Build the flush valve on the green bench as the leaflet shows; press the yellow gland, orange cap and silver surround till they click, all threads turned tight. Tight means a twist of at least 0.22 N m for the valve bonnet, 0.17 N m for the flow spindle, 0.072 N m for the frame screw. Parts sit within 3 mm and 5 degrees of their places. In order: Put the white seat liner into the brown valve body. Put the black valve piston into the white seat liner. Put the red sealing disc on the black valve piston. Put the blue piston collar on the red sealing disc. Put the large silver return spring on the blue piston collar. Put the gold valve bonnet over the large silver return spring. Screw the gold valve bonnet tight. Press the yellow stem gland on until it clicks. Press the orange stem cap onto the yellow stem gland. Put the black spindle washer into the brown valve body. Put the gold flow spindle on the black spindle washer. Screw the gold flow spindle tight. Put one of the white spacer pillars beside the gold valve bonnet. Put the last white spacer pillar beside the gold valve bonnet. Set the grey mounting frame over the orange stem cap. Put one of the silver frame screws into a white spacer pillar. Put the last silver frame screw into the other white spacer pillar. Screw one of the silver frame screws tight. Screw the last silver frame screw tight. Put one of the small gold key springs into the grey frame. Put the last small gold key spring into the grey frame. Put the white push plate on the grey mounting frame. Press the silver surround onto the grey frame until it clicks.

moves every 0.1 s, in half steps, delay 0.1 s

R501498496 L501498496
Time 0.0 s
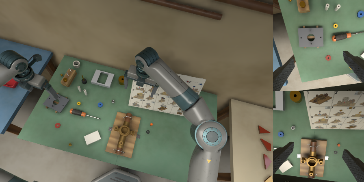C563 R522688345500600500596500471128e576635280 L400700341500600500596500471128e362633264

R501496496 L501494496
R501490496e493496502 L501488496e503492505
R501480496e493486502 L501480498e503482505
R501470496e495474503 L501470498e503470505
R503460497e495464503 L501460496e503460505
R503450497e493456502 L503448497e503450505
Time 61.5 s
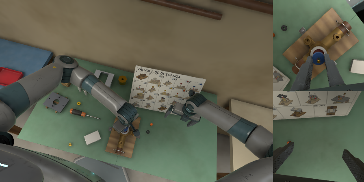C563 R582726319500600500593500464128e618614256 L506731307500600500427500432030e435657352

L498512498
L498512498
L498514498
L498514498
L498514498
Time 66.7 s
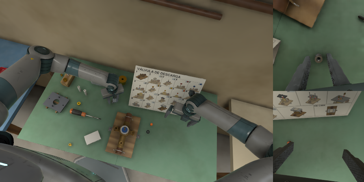C563 R582726319500600500593500464128e618614256 L485758358500600500407499463042e409653359

hold
hold
L498498498502500500460
L498498498502500500460
L498498498500500500473
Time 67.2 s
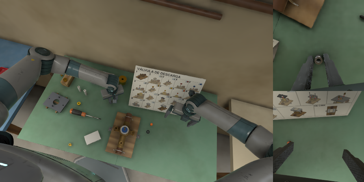C563 R582726319500600500593500464128e618614256 L486759358500600500407500463019e409654358

hold
hold
hold
L499472496
L503446487e497470515
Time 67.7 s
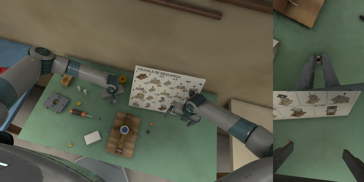C563 R582726319500600500593500464128e618614256 L485759358500600500407500463019e409654358

L515422460e504462518
L526414426e518466514
L538416399500500500500e535476508
L545422385
L548426378
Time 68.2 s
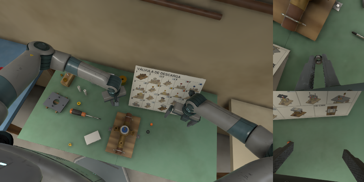C563 R582725319500600500593500464128e618613256 L490744347500600500407500462019e410648361

L549426376
L547428374
L547428374
L546430377
L545436383
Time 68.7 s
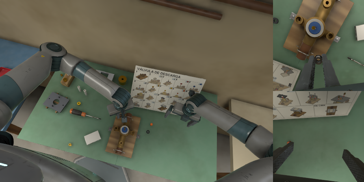C563 R582726319500600500593500464128e618614256 L500730322500600500407500462019e424647360

L536458406
L525482431
L511496460
L504500481
hold
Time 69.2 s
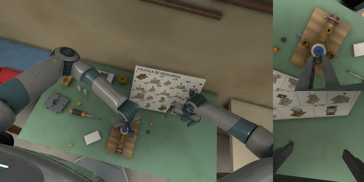C563 R582726319500600500593500464128e618614256 L506724307500600500407500462019e437648356

hold
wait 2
L498502498
L498504498
L498506498500494500500
L498504498500480498500
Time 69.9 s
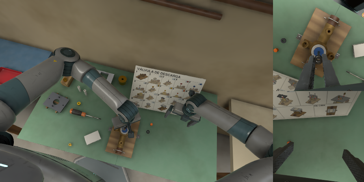C563 R582726319500600500593500464128e618613256 L507724307500600500407500462019e438648355

L498504498500468498500
L498502498500460500500
L498502498500458500500
L500502498500456500500
L500500500502456500500
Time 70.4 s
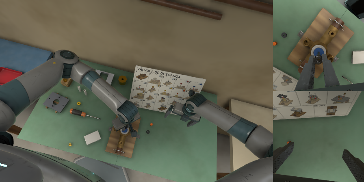C563 R582726319500600500593500464128e618613256 L507725306500600500417500445019e437652354

L498500500502456500500
L496502501500456500500
L496502499500456500500
L496504499500464500500
L495506497500476500500
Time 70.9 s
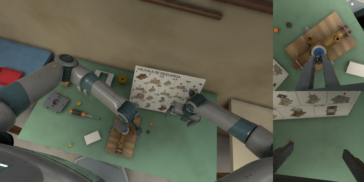C563 R582726319500600500593500464128e618613256 L507726307500600500437500422019e435656352

L497510497
L498510498
L498512498
L498512498
L498512498e502500500
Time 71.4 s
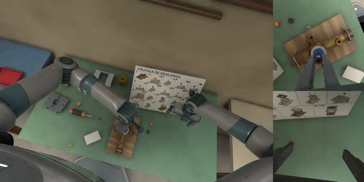C563 R582726319500600500593500464128e618613256 L507728306500600500446500416019e435658351

L498512498
L498512500
L498512500
L498512498
L498512498
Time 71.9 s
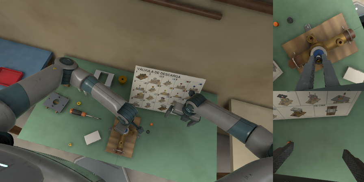C563 R582726319500600500593500464128e618614256 L507731307500600500446500416019e434659351

L498512498
L498514498
L498514498
L498514498
L498512498
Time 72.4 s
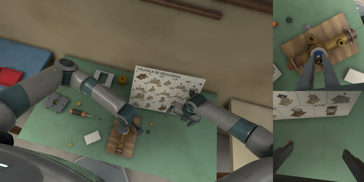C563 R582726319500600500593500464128e618614256 L507734306500600500445500416019e434660350

L498512498
L498512498
L498512498
L498510498
hold
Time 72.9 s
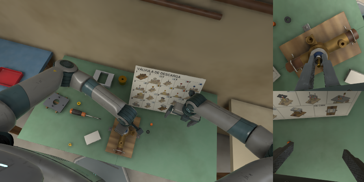C563 R582726319500600500593500464128e618614256 L507736307500600500446500416019e434662349

hold
hold
hold
L496498499500500500510
hold
hold
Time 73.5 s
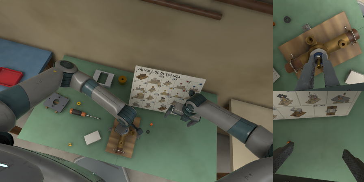C563 R582726319500600500593500464128e618614256 L507737307500600500446500416019e434662349

L498498498
L498486498
L498464498
L498434500
L498408500
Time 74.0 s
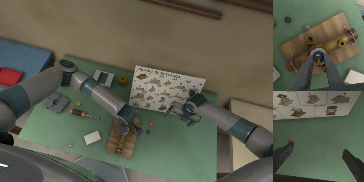C563 R582726319500600500593500464128e618614256 L507734306500600500445500416029e434661350

L495396515500496500500
L491396541500488500500
L484422573500480500500
L478464601500474500500
L476504618500468500500
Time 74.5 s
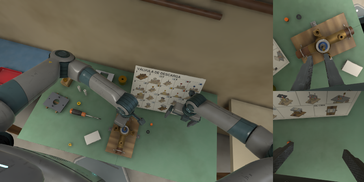C563 R582726319500600500593500464128e618614256 L506717314500600500451500413029e433652355

L476528629500466500500
L479540632500464500500
L481542632502464500500
L483542633502464500500e461496507
L483540633502466500500
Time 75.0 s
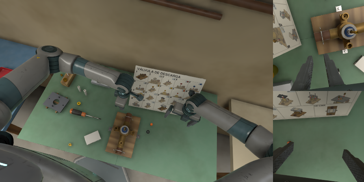C563 R582726319500600500593500464128e618614256 L502722339500600500473499404029e420651359

L486540635502466500540
L488538636502466500540
L490538636502464500529
L492534637502464500500
L494534635502464500500
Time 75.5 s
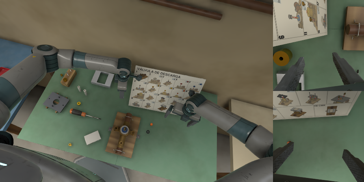C563 R582726319500600500593500464128e618613256 L500731367499600499497499400078e416650360

L494534635502466500500
L495536630504466499500
L497540620504468499500
L498546597504474499500
L496552563
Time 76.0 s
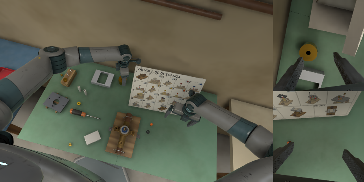C563 R582726319500600500593500464128e618613256 L500738393499600499520499402078e423651358

L497546531502492500500
hold
L498512502
hold
hold
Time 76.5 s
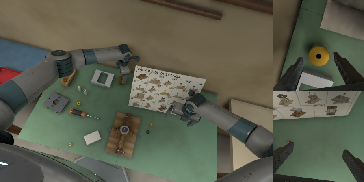C563 R582726319500600500593500464128e618613256 L500745399499600500526500403078e430653356

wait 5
L497496497
hold
hold
hold
L498512498
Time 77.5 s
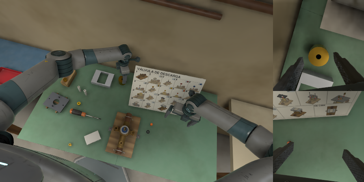C563 R582726319500600500593500464128e618613256 L500745399499600500525500403078e430653355

L498528498
L495542497e526512486
L495544497502500498500
L495540497
L495532497
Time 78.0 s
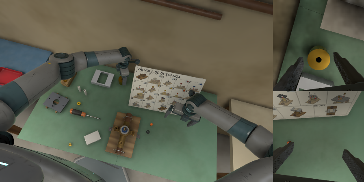C563 R582726319500600500593500464128e618614256 L500752399500600500526500403078e433655354

hold
L497508497500500500500
hold
hold
hold
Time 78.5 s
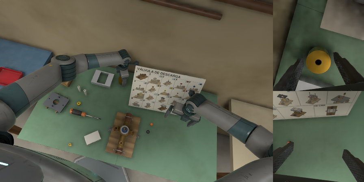C563 R582726319500600500593500464128e618614256 L500755399500600500526500403078e434657353

L496498499500500500460
L496498499500500500460
L498498498500500500460
L498496498500500500490
L498496498500500500490
L498496498500500500490
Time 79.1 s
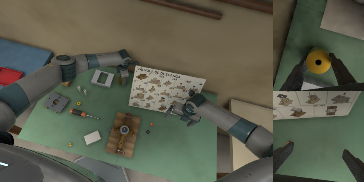C563 R582726319500600500593500464128e618614256 L500755399500600500526500403057e434657352

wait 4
L497472495
L497444488
L497410470
L497394443
L497402408
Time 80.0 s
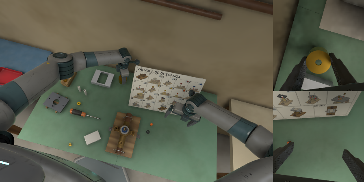C563 R582726319500600500593500464128e618614256 L500749398500600501526501403057e430654355

L499420381e440484518
L499440363e453496509
L499452352e464504502
L500460350e479510497
L500462348e490512494
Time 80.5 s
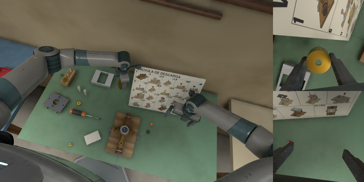C563 R582726319500600500593500464128e618614256 L500733376500600501526501403057e417652359

L502462350e503514493
L504460349e512516491
L509458350e526518488
L511456350e538518485
L513454351498500500500e550516484
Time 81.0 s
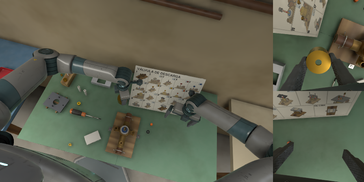C563 R582726319500600500593500464128e618614256 L501726347500600501526501403057e417654358

L517452352e561514482
L520450354
L521456360
L518486381
L512522409
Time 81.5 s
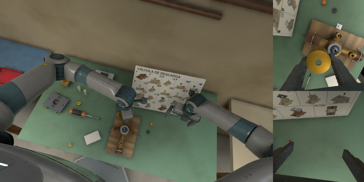C563 R582726319500600500593500464128e618614256 L505717318500600501526501403057e428657354

L505548443
L500558471
L497556488
L497550497
L498534498
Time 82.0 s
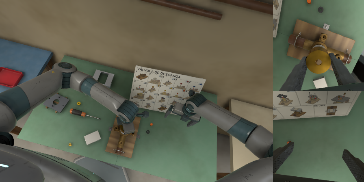C563 R582726319500600500593500464128e618614256 L507725307500600500526500403057e433664348

L498518498
hold
hold
L498498498
hold
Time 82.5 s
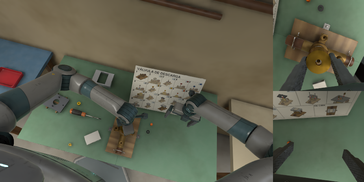C563 R582726319500600500593500464128e618614256 L507730307500600500526500403057e432666347

L498498498
L498502498
L496506499
L496510499
L496512499
L498512498
L498512498
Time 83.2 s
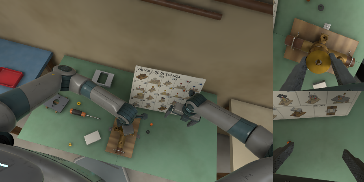C563 R582726319500600500593500464128e618614256 L507731307500600500526500403057e432667346

L498512498
L498512498500502500500
L498508498500514500500
L498504498500526500500
L498500498500536500500
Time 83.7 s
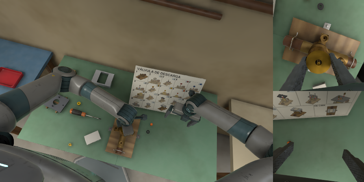C563 R582726319500600500593500464128e618614256 L507734306500600500524500403057e431668346

L497500497500542500500
L499500496500544498500
L500500498500544498500
L498500500500544500500
L496500501500544500500e509474514
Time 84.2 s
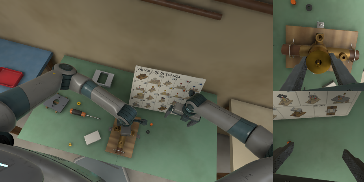C563 R582726319500600500593500464128e618614256 L507735306500600500497500400057e432665348

L496500501500544500500
L496500499500540500500
L498502498500530500500
L498504498500518500500
L498504498500520500500
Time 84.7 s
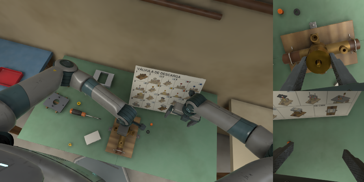C563 R582726319500600500593500464128e618614256 L507736306500600500469500405057e434661350

L498502498500528500500
L498502498500538500500
L498502498500542500500
L498502498500544498500
L498500498500542498500
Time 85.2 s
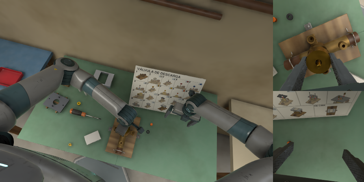C563 R582726319500600500593500464128e618614256 L507737306500600500450500413057e435659351

L498498498500530498500
hold
hold
hold
hold
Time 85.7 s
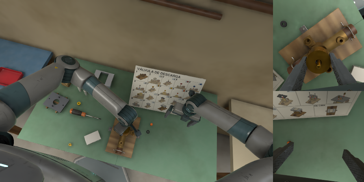C563 R582726319500600500593500464128e618614256 L507737306500600500435500424057e436657352

L498498498500544498500
L498498498500588498500
L498500498500622498500e530438522
L498500498500634498500
L498500498500638498500
